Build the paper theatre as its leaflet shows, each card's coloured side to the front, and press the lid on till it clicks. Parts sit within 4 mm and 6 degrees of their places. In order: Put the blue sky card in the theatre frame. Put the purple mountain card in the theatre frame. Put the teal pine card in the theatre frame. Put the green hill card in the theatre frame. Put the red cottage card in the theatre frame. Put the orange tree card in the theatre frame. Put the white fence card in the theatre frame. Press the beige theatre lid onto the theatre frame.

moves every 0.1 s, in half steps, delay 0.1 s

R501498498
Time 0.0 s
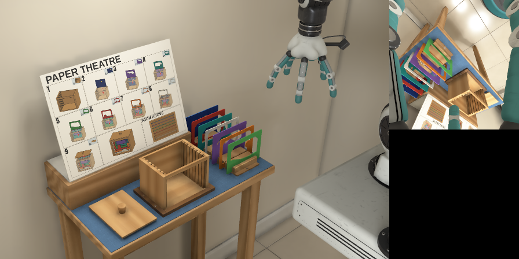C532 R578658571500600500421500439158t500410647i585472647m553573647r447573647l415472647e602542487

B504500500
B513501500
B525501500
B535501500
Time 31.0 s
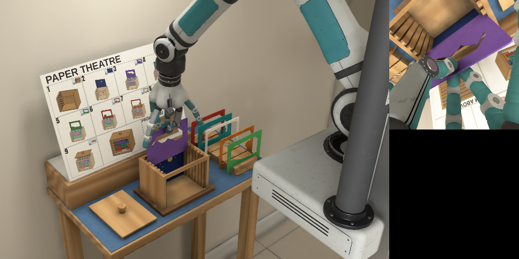C532 R484687556494600506436492576001t500493646i594469643m506507648r494507648l407469643e549554510

R504552501
R504564501
R504562501
R503548500
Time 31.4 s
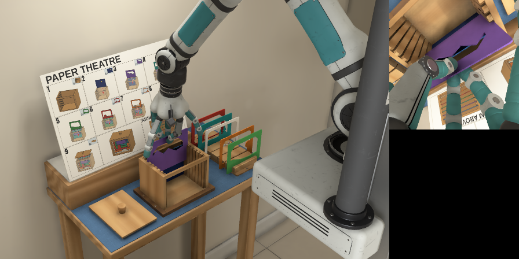C532 R485697556493600505436492576001t500493646i594469643m506507648r494507648l407469643e545559514

R503532500
R503518500
R503506500
R503500500
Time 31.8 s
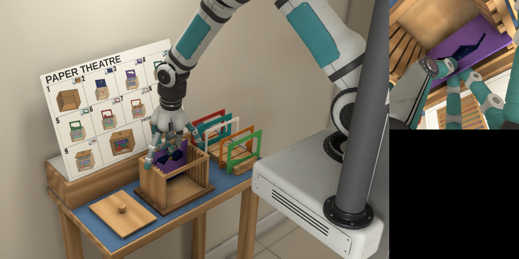C532 R485705556493600505436492576001t500493646i594469643m506507648r494507648l407469643e541563517

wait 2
Rt500502499m497497498r503497498
Rt500500501m500499500r500499500
Rt500499500m500501500r500501500
Rm500501499r500501499
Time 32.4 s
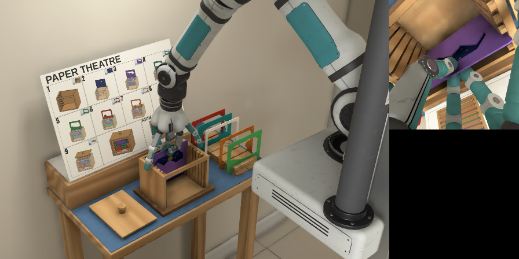C532 R485706556493600505436492576002t500492647i594469643m507507649r494507648l407469643e541563517

Rt500499499m500501499r500501499
Rm501501499r499501499
Rt500495500i501500499m503504500r497504500l499500499
Rt500493500i510497494m502505499r497504499l490497494
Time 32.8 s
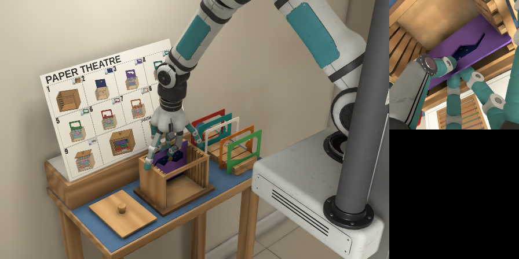C532 R485706556493600505436492576005t500491647i594469643m508509648r493509648l407469643e541563517

Rt500495500i512496492m501503499r498503499l487496492
Ri512496492r500502499l488496492
Ri510497492l489497492
Ri508498494r501500500l492498494
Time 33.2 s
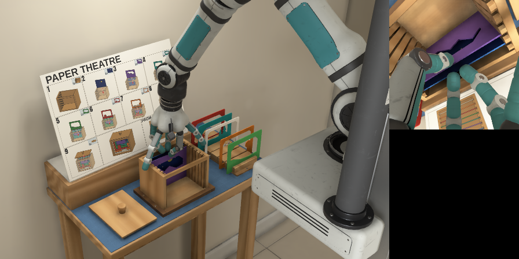C532 R485706556493600505436492576014t500485646i604466636m509512647r491512647l396466636e541563517

hold
Ri503499498l498499498
R503486500
R504468501l498499498
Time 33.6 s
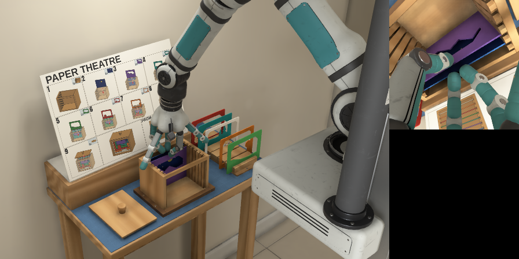C532 R485706556493600505436492576014t500485647i613464630m509512647r491512647l389464631e541563517

R514458518498500499500i501499499
R535458546i502499498
R552468571497500498500
R560484583i501500499
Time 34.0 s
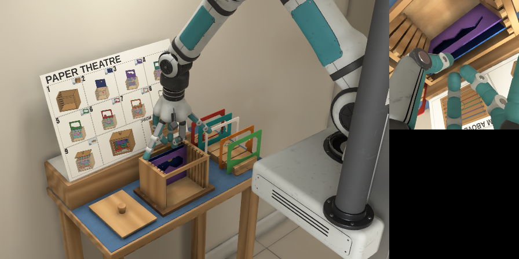C532 R488698561494600505436492576014t500485647i612463630m509512647r491512647l387463629e546559517

R561496586498500496500
R562498584
R562498584500500497500
R562498584500500497500
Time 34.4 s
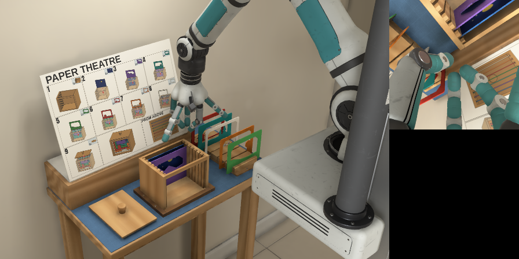C532 R500697579496600503436495576014t500485647i613463629m509512647r491512647l387463629e551561525

R561500586500500497500
R562500584498500496500
R559510582
R553528572500500497500
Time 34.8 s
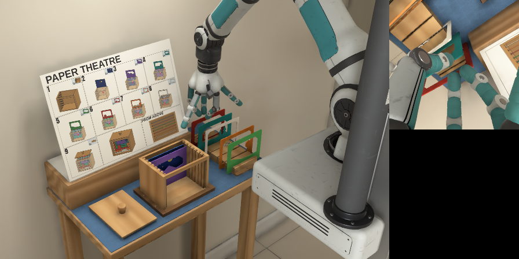C532 R513697597498600501435498576014t500485647i613463629m509512647r491512647l387463629e556565534

R539542552
R519546524500500497500
R505542506
R501536498
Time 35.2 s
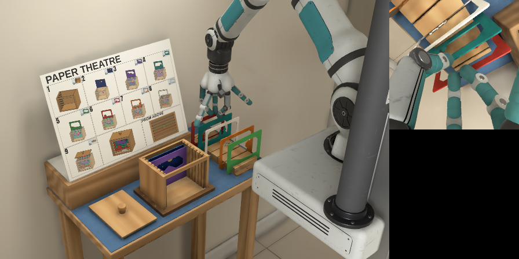C532 R521705609499600500435500576014t500485647i613463629m509512647r491512647l387463629e558573543

R501524498
R501510498
hold
hold
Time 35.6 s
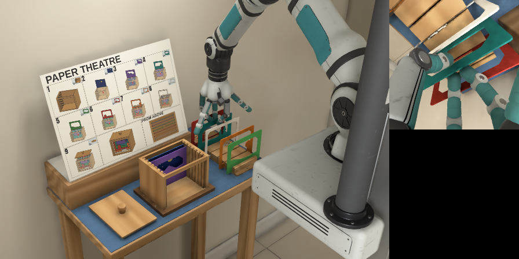C532 R521710609500600500435500576014t500485647i613463629m509512647r491512647l387463629e556576545

Rt500502500m498498500r501499500
Rt500505500m496496500r503496500
Rm496495500
Rt500505500m496495499r503496500
Rt500505500m495494501r504495499
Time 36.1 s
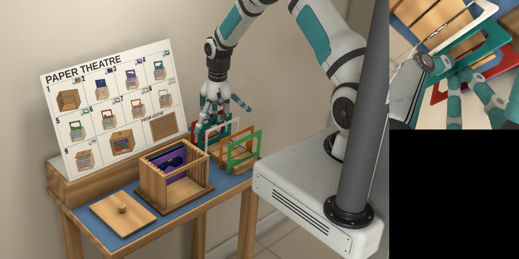C532 R521710609500600500435500576007t500489647i613463629m507509648r493510647l387463629e556576545

Rt500505500m495494501r505495501
Rt500501499r505495501
Rt500504497i498501502m495495494r504497496l501501501
Rt500506495i494502505m494494492r505495493l505502504
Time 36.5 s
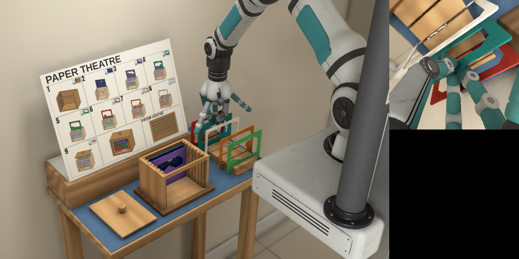C532 R521710609500600500435500576002t500492648i613463629m506507651r493507650l387463629e556576545

R503488500t500507496r504497494l507502506
R503476500t500507497i494502505m493493496r505495496l506502505
R501468498t500505498i494502505l506502505
R501462498i494502505m494492497l506502505
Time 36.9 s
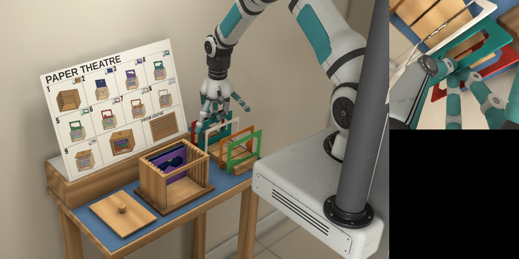C532 R521708609500600500435500576001t500493646i607465634m506507648r494507647l393465634e557575544

R501444498i494502504l506502504
R503422500i494502504m494492495l505502504
R503404500
R501398496i495501503l503501502
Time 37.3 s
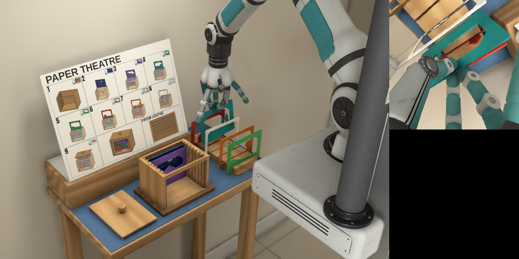C532 R521697609500600500435499576001t500493647i600468639m506506650r493507648l400468639e559568540

R492402481l500500499
R479414462501500498500
R463442440503500500500i497501501l501500500
R451470418503500500500l505501503
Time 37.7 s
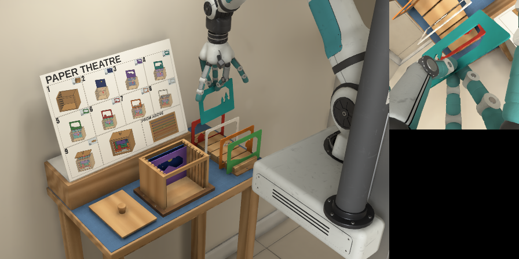C532 R519676605500600501435499576001t500493647i596469642m506506650r493507648l401468640e563559530

R447488410504500498500
R446496409
R446500409503500500500
R446500409503500500500
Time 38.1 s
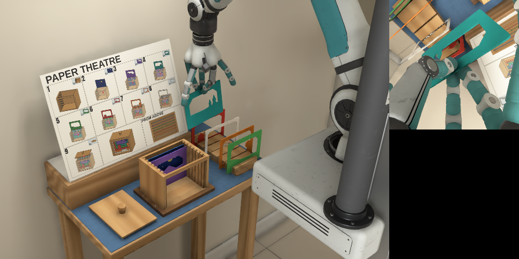C532 R507673587501600504436498576001t500493647i593470643m506506650r493507648l406469643e560553519

R446500409503500500500
R447502410503500500500
R449502412503500500500
R451504416502500501500
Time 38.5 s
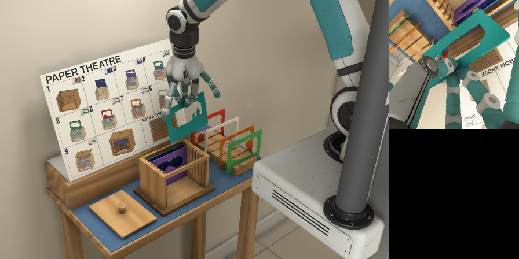C532 R495673568502600507436496576001t500493647i593470643m506506650r493507648l406469643e557550510

R462506434502500501500
R477510458
R490506480
hold
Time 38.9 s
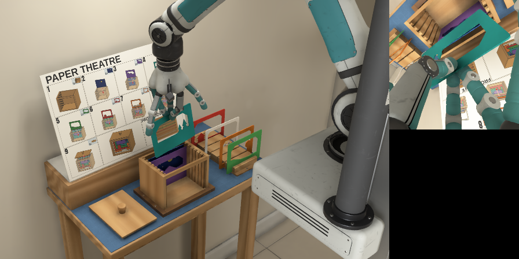C532 R486675553502600509436494576001t500493647i593470643m506506650r493507648l406469643e554550505

hold
R504498501m493492495
hold
hold
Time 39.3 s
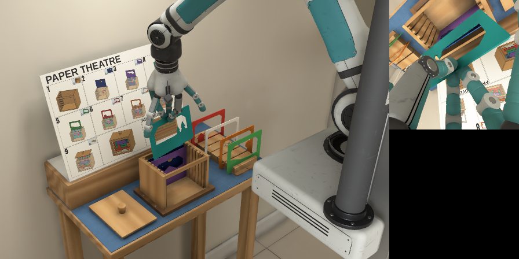C532 R486675553502600508436495576001t500493647i593470643m506506650r493507648l406469643e553550505

R503502500501500506500
R504506501503500510500
R507508500503502512500
R506508499504502511500
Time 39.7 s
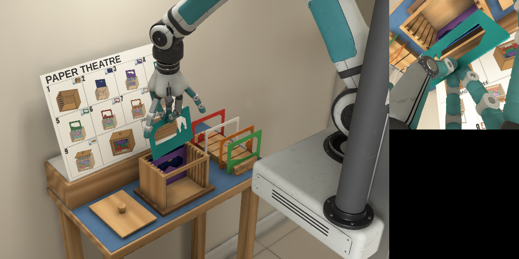C532 R486676553498600509436492576001t500493647i593470643m506506650r493507648l406469643e554550505

R503502500502502507500
hold
R503498500m493491494
hold
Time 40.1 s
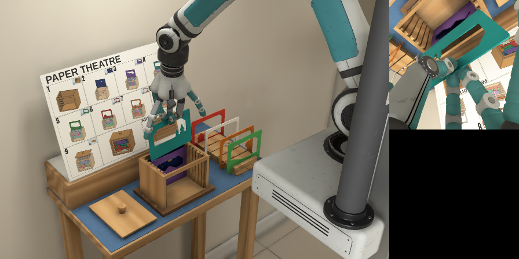C532 R486677553494599511438487577001t500493647i593470643m506506650r493507648l406469643e555549504

R503500500
R503508500500500503500
R503516500
R501518498
R500516497
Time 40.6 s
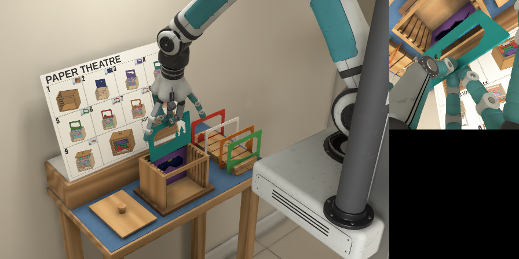C532 R486679553492599511438487577001t500493647i593470643m505506650r493507648l406469643e555549505

R501514498499500502500
R504516501496500505500
R509518504495498506500
R512518507495500506500
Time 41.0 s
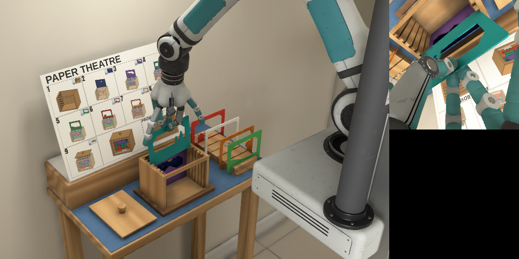C532 R485683553491599510438487577001t500493647i593470643m505506650r493507648l406469643e553551506

R509510504496500505500
Rt500504498m493491494
R503498500
hold
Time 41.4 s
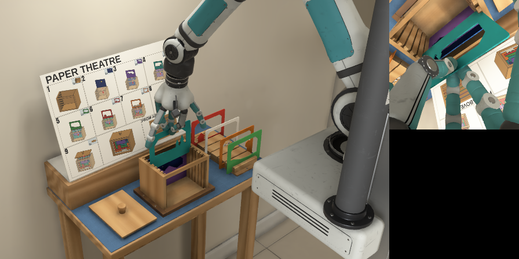C532 R487686554488599507438487577001t500492647i593470643m505506650r493507648l406469643e553551508

R503500500
R504512501499500502500
R506528502
R506548502499500502500
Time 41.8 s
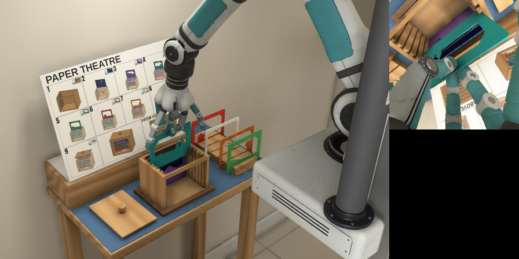C532 R487688554488599507438487577001t500492647i593470643m506505650r493506648l406469643e553552508

R503560502
R503558500
R503544500
R503528500
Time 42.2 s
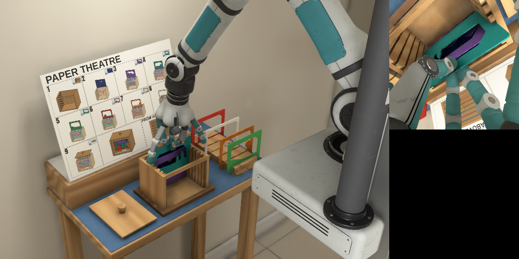C532 R487700554488599506438487577001t500492647i593470643m506505650r493506648l406469643e547557513

R503518500
R503508500
hold
hold
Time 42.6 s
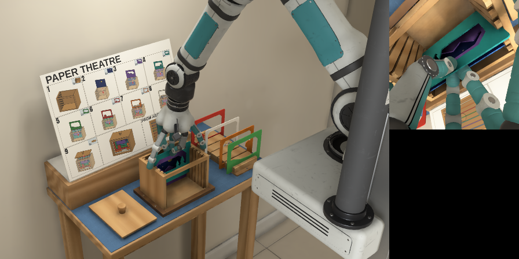C532 R487704554487599506438487577001t500492647i593470643m506506650r493507648l406469643e544559515

Rt500504498m495493495r504496497
Rt500501500m498498499r501499499
Rt500499500m500500499r500501500
Rm501501498r500501500
Rt500499499m501501498r500501499
Rt500499500r499501500
Rt500497500m502503500r498502500
Rt500494500i506498496m503506499r497505500l494498496
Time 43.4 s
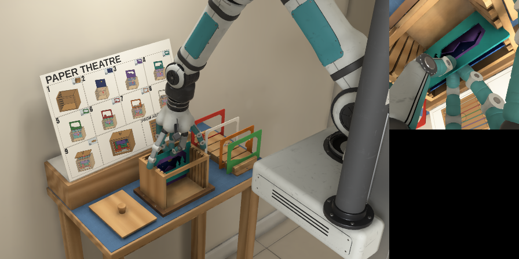C532 R487704554487599506438487577005t500490647i593470643m507507648r492508648l406469643e544559515

Ri513496492m502505499r499504499l488496492
Rt500497500i514496491l487496491
Rl488496491
Ri508498494l491497493
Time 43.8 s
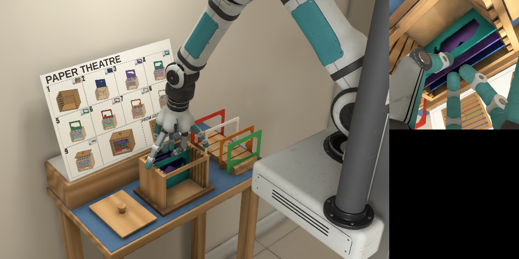C532 R487704554487599506438487577014t500485647i604466636m509512647r491512647l397466637e544559515

Ri506498495
Rl497499497
R503494500
R507480500
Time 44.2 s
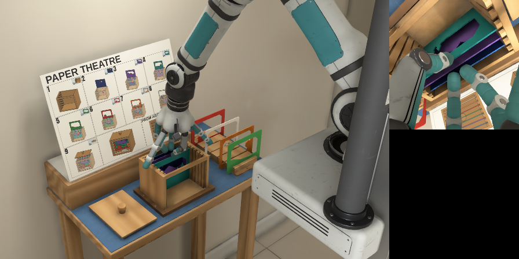C532 R487704554487599506438487577015t500484647i612464630m510512647r491512647l388463630e544559515

R517466508498500499500l499500499
R544464521498500496500
R571472536498500496500
R588482543498500496500
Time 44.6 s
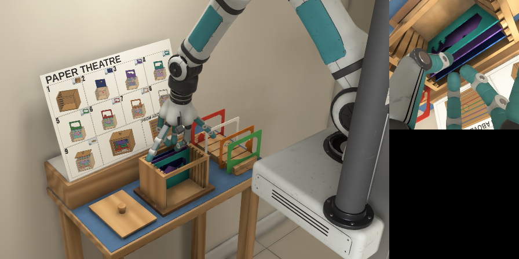C532 R491699556488599506438488577015t500484647i612464630m510513647r491512647l388463629e549556514

R591492546498498496500
R591498546498498493500
R591498546498500493500
R592498547498500493500
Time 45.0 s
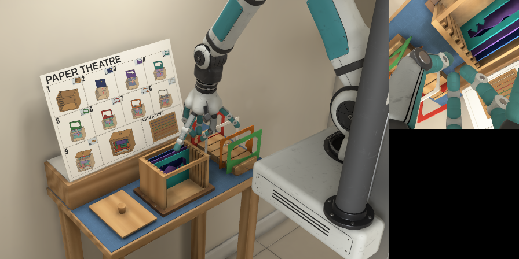C532 R510696566491600504437492577015t500484647i612464629m510513647r491512647l388464629e558553518

R594498545
R594500545499498494500
R589504544498498493500
R580522540498500493500
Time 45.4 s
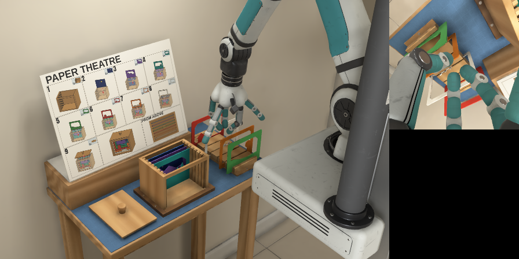C532 R529696576495600502436495577015t500484647i612464629m510513647r491512647l388464629e565552522

R568540533499500494500
R540546520
R515542506500500497500
R504536498500500497500
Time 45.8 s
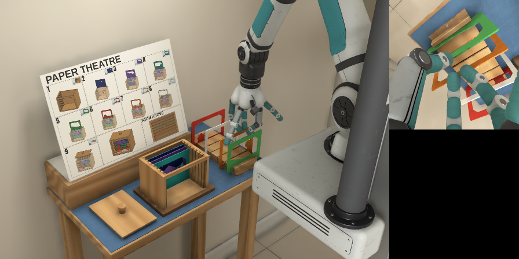C532 R543704583498600501435498576015t500484647i612464629m509513647r491512647l388464629e568557530

R501530498
R501516498
hold
R501498498500500500500
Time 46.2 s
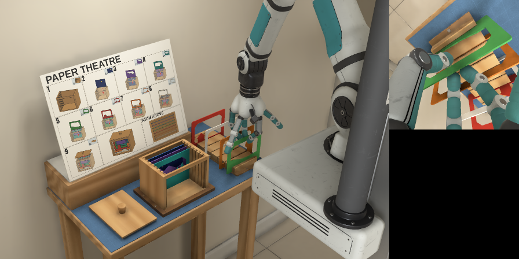C532 R543710583499600500435500576015t500484647i612464629m510513647r491512647l388464629e566560535

hold
Rt500503500m498498500r502498500
Rt500506500m496495500r504496500
Rt500506499m496495499
Rt500506499m496494499r504495499
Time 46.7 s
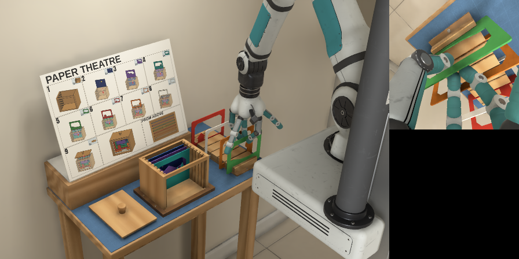C532 R543710583500600500435500576011t500487647i612464629m508511648r492511647l388464629e566560535

Rt500506499m495494501r504494500
Rt500505500m495494502r505494502
Rt500501499m496496499
R503500500t500504496i497501503m495495493r504496494l503501503
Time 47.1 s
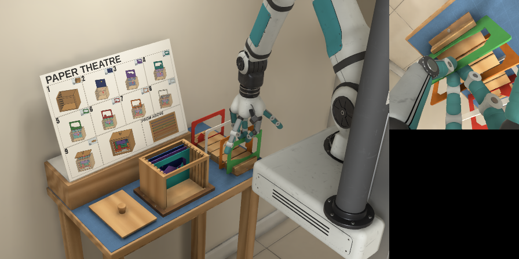C532 R543710583499600500435500576003t500492647i612464629m507508651r493508650l388464629e566560535

R503498500t500505496i494502505m495495493r505495492l506502505
R502488501t500508496m493493495r506495492
R501478498i494502505l506502505
R501472498i494502505r506494496l506502505
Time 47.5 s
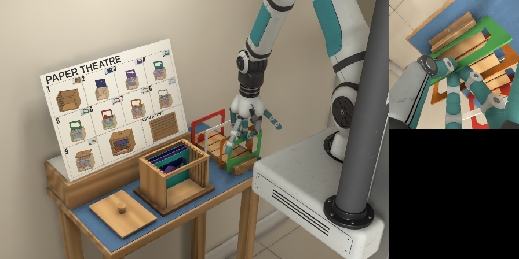C532 R543709583499600500435500576001t500493646i607465634m506507648r494507648l392465633e567560534

R501464498t500506497i494502505l506502505
R503446500i494502504m493492495l506502504
R504426498l506502504
R501408498
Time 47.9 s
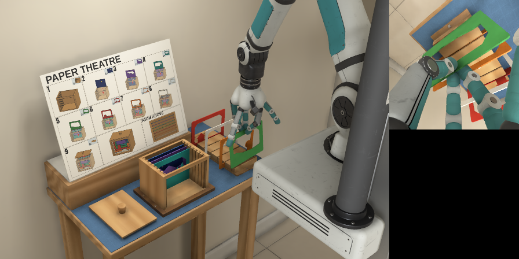C532 R543701583499600500435500576001t500493647i601467639m506506650r494507648l399467639e569556529

R500400497i497501502l505502503
R487402490501500498500i496501502m493492494
R470414480
R444440465501500498500
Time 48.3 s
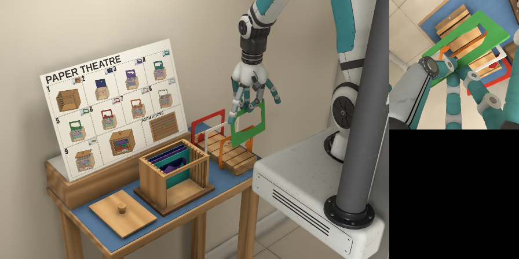C532 R542681582500600501435499576001t500493647i597469641m506506650r494507648l404469642e574547516

R422468454503500500500t500506497i498501501l502500501
R414488448504500498500
R414496445503500500500
R414500445504500501500
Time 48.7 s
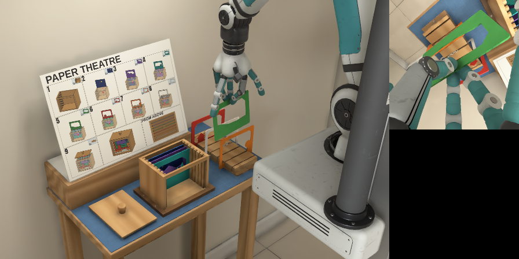C532 R527673573501600503435498576001t500493647i594470643m506506649r494507648l406469643e572544508

R414500445
R414500445503500500500
R414500448503498500500
R416502449504498501500
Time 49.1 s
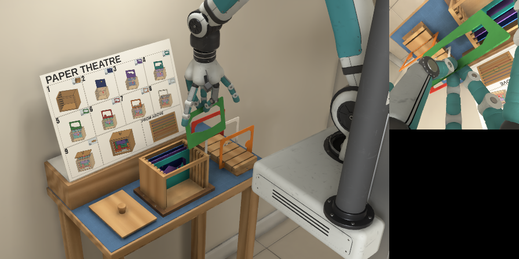C532 R507673562502600506436497576001t500493647i594470643m506506649r494507648l407469643e565545505

R420504450
R440508460
R462510474
R484506488
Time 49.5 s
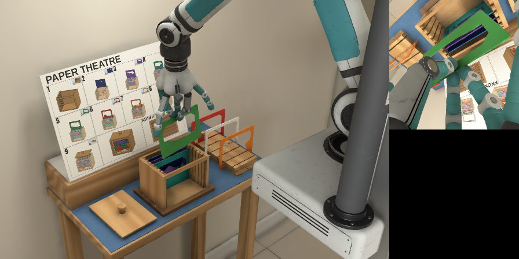C532 R491674552503600509435495576001t500493647i594470643m506506649r494507648l407469643e557548503

R498500496
hold
hold
Rt500505498m492491494
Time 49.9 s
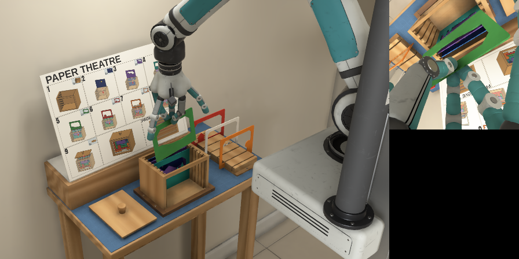C532 R488675550502600508435495576001t500493647i594470643m506506649r494507648l407469643e555549503

hold
R504504501502502504500
R504512501503504512500
R504518501503504512500
